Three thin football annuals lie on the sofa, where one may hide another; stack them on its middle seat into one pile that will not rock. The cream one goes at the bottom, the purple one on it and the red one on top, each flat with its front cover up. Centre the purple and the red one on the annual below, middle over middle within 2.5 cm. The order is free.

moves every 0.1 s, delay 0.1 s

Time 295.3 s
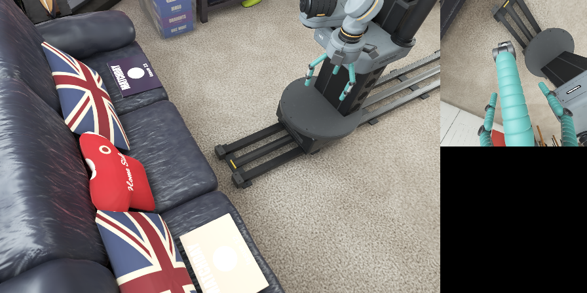C557 R598680434500600500452500588128e592573483

hold
B504500500
B513500500
B526500500
B538500500
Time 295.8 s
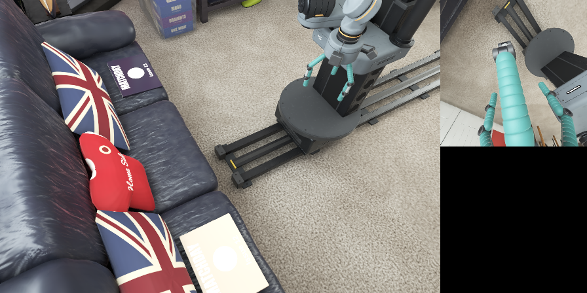C557 R595680433500600500453500588128e590573482

B548500500
B556500500
B561500501
B562500501
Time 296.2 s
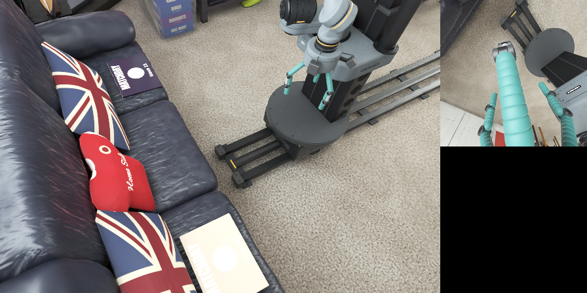C557 R572680421500600500452500588128e566573469

B561500500
B558500500
B552500500
B543500500
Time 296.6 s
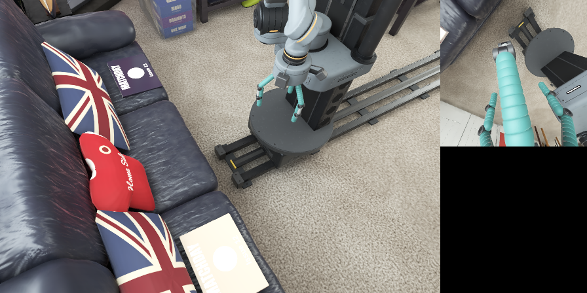C557 R552680410500600500452500588128e549573459

B532500500
B520500500
B508500500
hold
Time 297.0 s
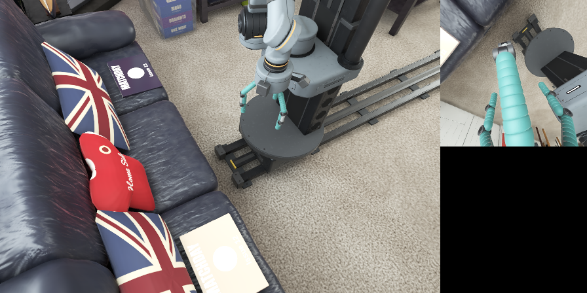C557 R541680404501600501452500588128e535573452

hold
R499499497498501500460 B501500500
R497499492496502499460
R495497485492504499460
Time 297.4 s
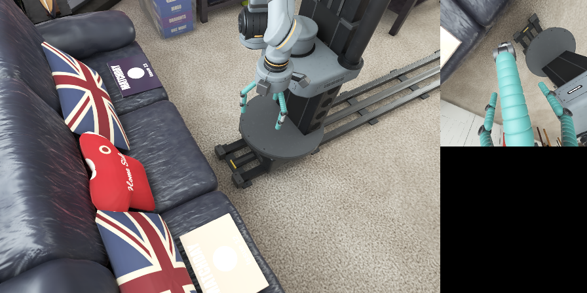C557 R541680403501600498453502588126e535573453

R494495479489505499460
R493494475486506498460
R491494472485507498460
R491494472484507498460
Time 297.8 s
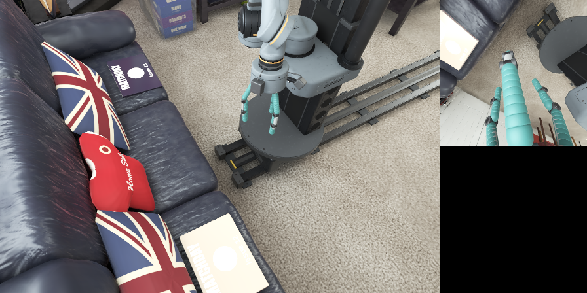C557 R538678393502598481461518590093e533572456

R491494472484507499460
R491493472484507499460
R491493472484507498460
R491493472484507498460
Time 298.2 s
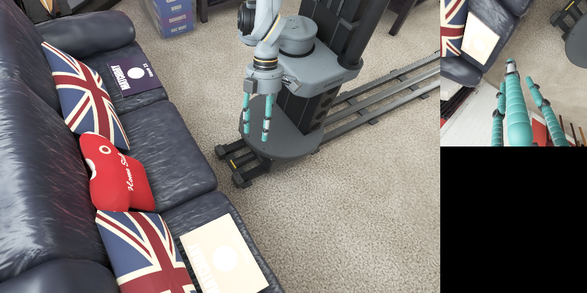C557 R534675380501591458472540587056e532572458

R491493473484507498460
R491494475486506499460
R492494479488506499466
R493495479489506499500
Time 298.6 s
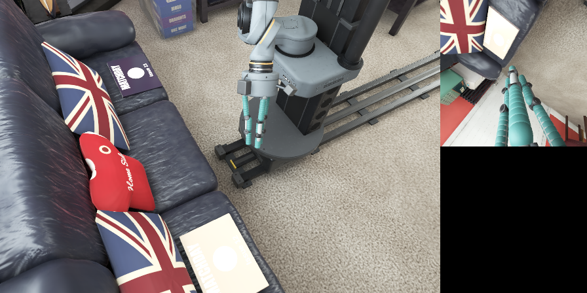C557 R529672368498578438483561577016e532573457

R490495475489507499500
R487495471489509499500
R488496474491508499500
R490497480494507500500
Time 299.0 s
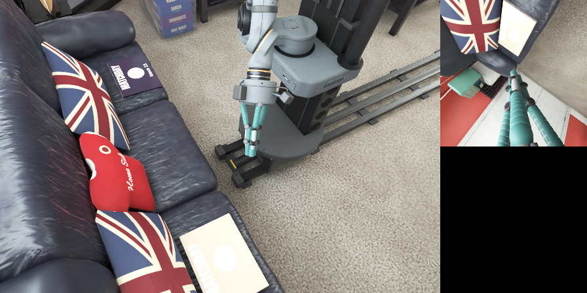C557 R525670356492568427492572569002e532575449

R491497483495506499500
R492498484495505499500
R492498484496505499500
R492498482497506499500
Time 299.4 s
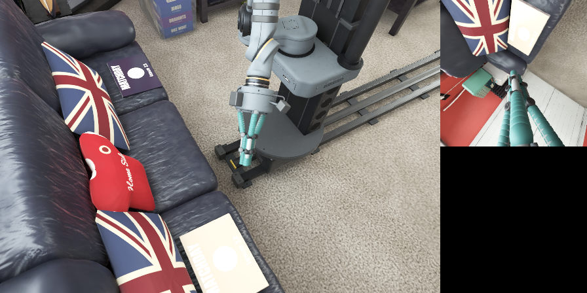C557 R521669349486563424499577564002e532577443

R490498480497507499500
R489498479496508500500e501512489
R489498480496508500500
R486497476497509498500e500514485
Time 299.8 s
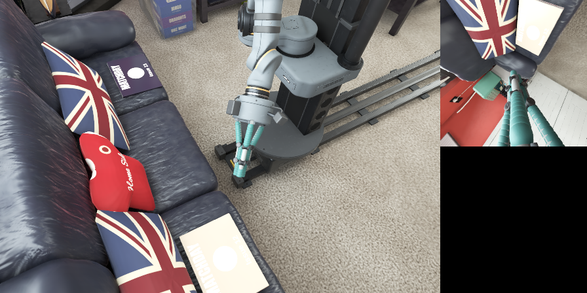C557 R517668341479560423506579561002e532579439

R480498463497513497500e501514472
R475499457498516497500e503511458
R474498455499517498500e506507451
R474498456500517498500e509506448
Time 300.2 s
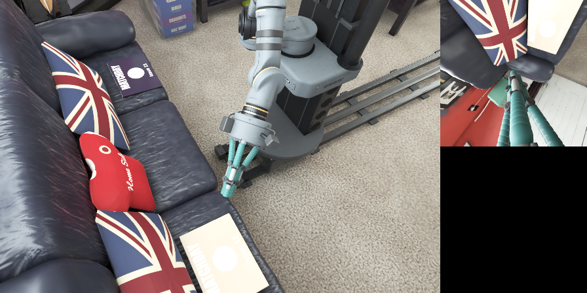C557 R506667322465560428524580555002e533585421

R474499457500518497500e512508447
R476499458499517497500e514511449
R479498461499515498500e516513452
R483498469500512499500e514513462
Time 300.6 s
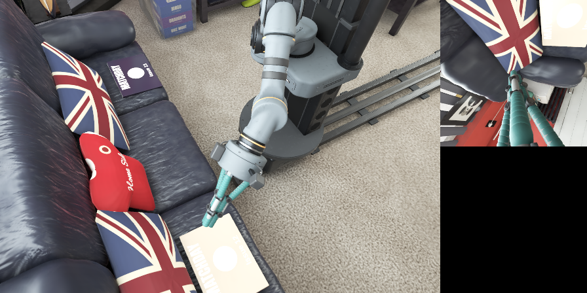C557 R496667306453562437539579548002e536588404

R489498479500508500500e508513476
R493498489499505500500e501510489
R497498496e496507498
Re494505503
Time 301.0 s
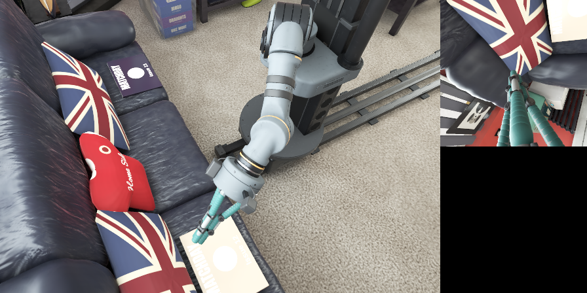C557 R492667298447562443545578543002e539594393

Re494505503
Re495505503
Re496504502
Re496504502
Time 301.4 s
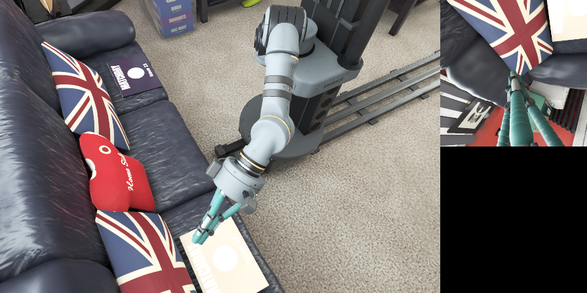C557 R492666298447562442545578543002e538596394

Re496505502
Re496506503
Re496507502
Re497506502
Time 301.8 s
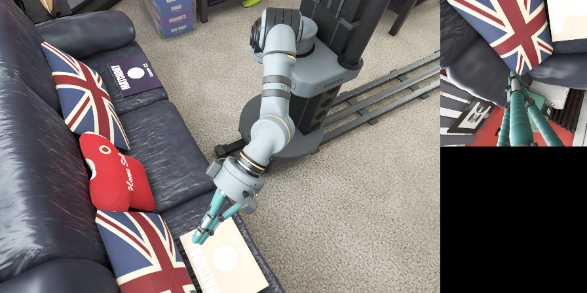C557 R492667298447562443545578543002e536598395

Re498504501
Re498504501
Re498504501
Re498504501
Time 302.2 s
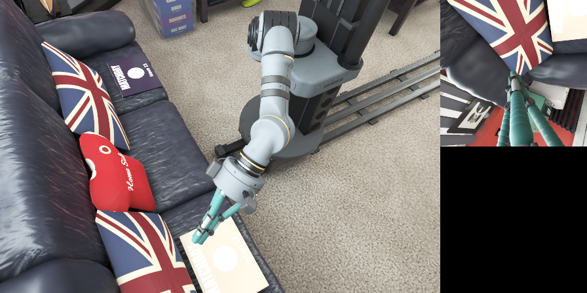C557 R492667298447562443545578543002e535600396

Re498505501
Re498505501
Re498506501
Re498506502
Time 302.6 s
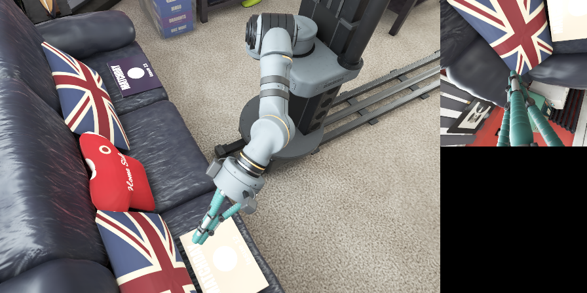C557 R492667298447562443545578543002e534602396

Re498506502
Re498506502
Re499505501
Re499504501
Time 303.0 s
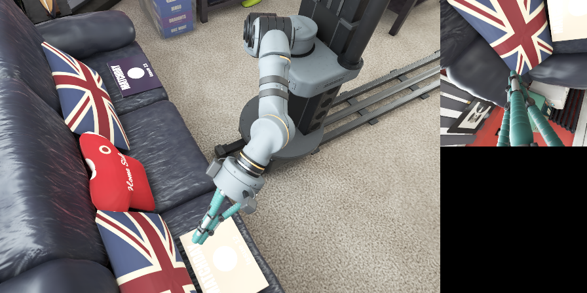C557 R492666298447562442545578543002e533604397

Re499504500
R499500500e499504500
Re499504501
Re499503500
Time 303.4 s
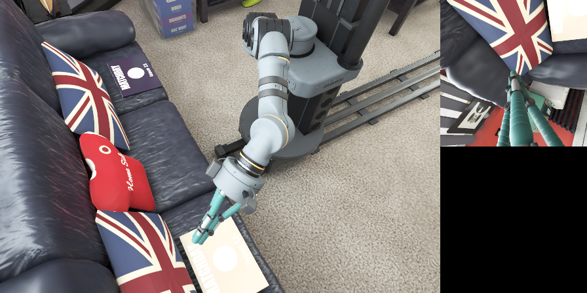C557 R492667298447562442545578543002e533606398

Re499503501
Re500503500
Re500502500
Re499502501
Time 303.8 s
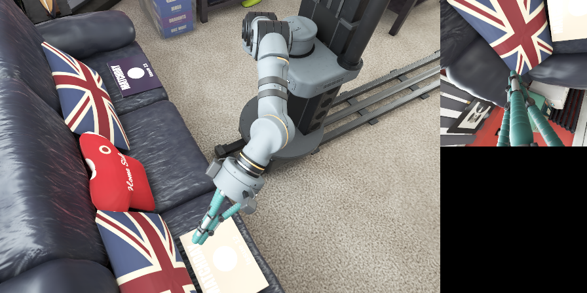C557 R492667298447562442545578543002e533607398

Re499503500
Re499504501
Re500503500
Re500500500
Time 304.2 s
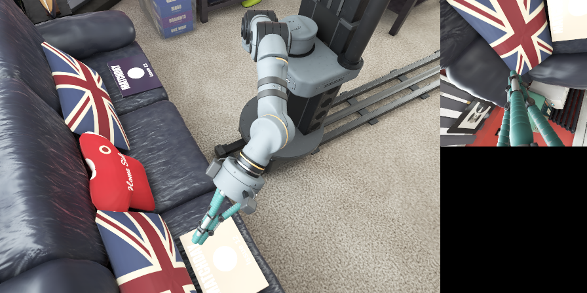C557 R492667298447562442545578543002e533609398

Re500500500
hold
hold
R500501500
R500504500e500504500
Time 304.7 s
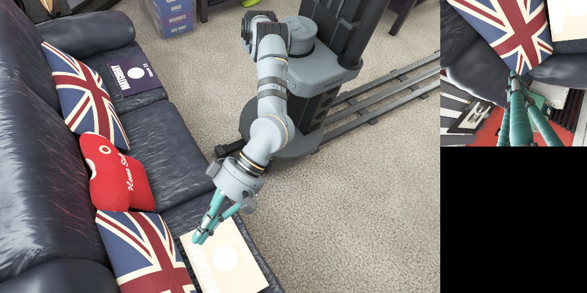C557 R492667298447562442545578543002e533609398

R500508500e500509500
R500512500e500513500
R500516500e500516500
R500520500e500519499
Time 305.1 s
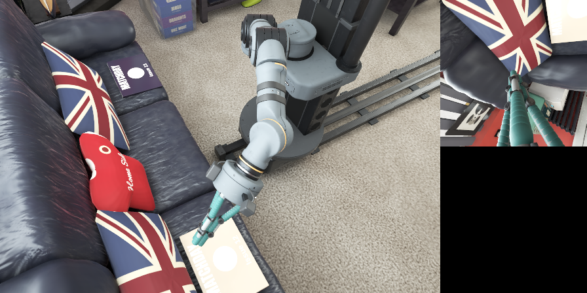C557 R492672298447562442545578543002e533614398

R500524500e500521499
R500523500e500522499
R500523500e500522500
R501521500e501521499
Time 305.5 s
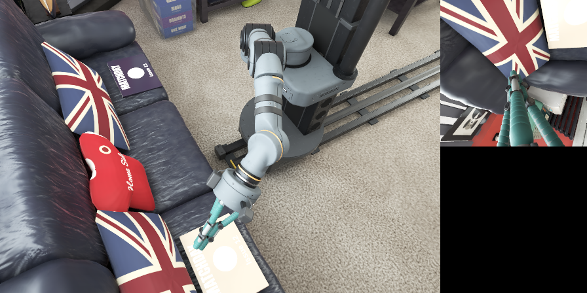C557 R492681298447562442545578543002e532622398

R501521499e501521499
R500521500e500522500
R499523500e500523500
R499523500e500523500
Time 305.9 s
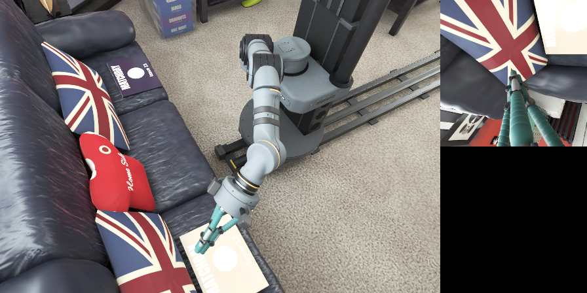C557 R492691298447562442545578543002e533631398

R500523500e500523500
R500522500e500523500
R500522500e500522500
R501520500e501521500
